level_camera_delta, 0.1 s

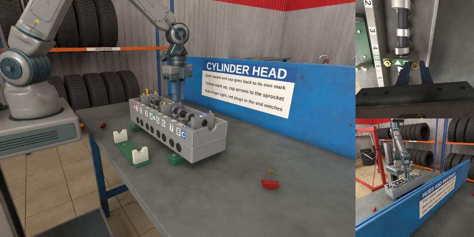R 0 188 753, 1 100 1, 72 -1 69, 21. Base. Camera 1156, 0 34 94, 100 1 0

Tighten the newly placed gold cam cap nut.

R500500501500454500479 B500500500
